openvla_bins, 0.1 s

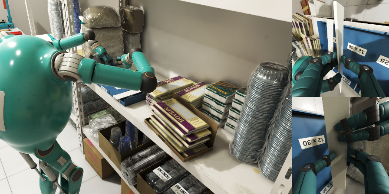R -169 -188 1485, -50 22 84, -34 -94 4, 27, tips 0 -21 144, 12 24 146, -12 23 146. L -221 -179 1460, 54 84 10, -53 24 82, 0, tips 0 7 144, 12 -7 146, -12 -7 146. Base. Camera 1564, 5 -87 -50

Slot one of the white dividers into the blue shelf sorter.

128 128 128 128 128 128 18 128 128 128 128 127 128 128 127 128 128 128 128 128 128 128 0 128 128 128 128 128 128 128 128 128 128 128 128
